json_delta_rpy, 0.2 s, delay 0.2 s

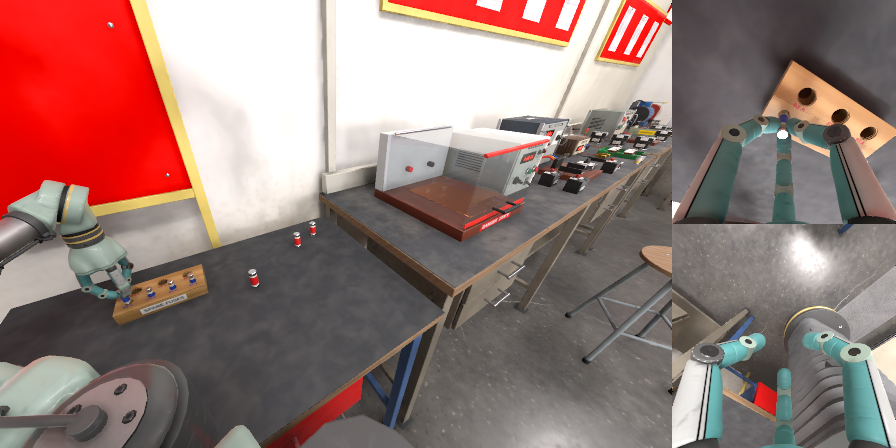R 422 -206 960, 0 -1 -100, -100 3 0, 50, tips 0 -33 146, 29 16 147, -28 17 147. L 75 732 874, 0 0 -100, 74 67 0, 8, tips 0 11 145, 11 -6 146, -10 -6 146. Base. Head 40 30. Camera 101 69 1307, 66 55 -51, 64 -77 0

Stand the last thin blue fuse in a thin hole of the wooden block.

{"left": {"position": {"x": 0.3, "y": 0.2, "z": -5.5}, "grip": 0.04}}
